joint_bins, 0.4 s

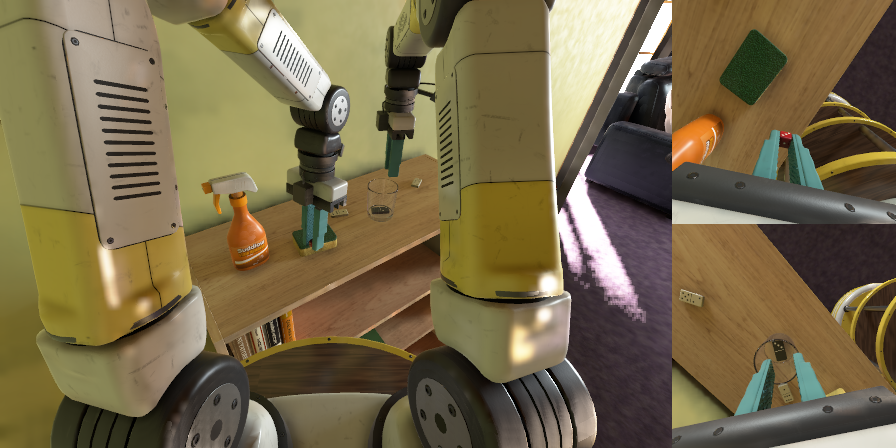R joints -18 32 -22 83 2 66 84, 650 -159 151, 1 0 -100, -100 -6 -1, 28. L joints -17 18 8 119 -16 55 -6, 446 29 96, -10 8 -99, -66 -75 0, 15. Camera -49 -2 516, 79 -2 -61, -3 -100 0

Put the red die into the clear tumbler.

136 90 120 164 117 125 111 116 119 158 131 70 130 149 132 0
